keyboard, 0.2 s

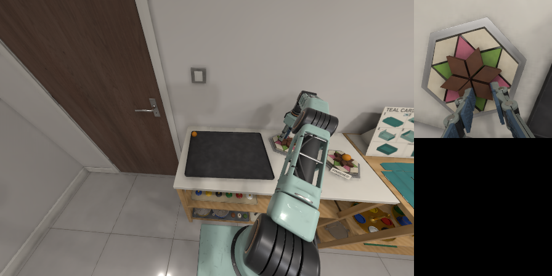R 500 651 620, 1 100 0, -87 1 -50, 30. Base. Camera 714, 0 73 68, 100 0 0

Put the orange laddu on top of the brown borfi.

> a1 r6 z10
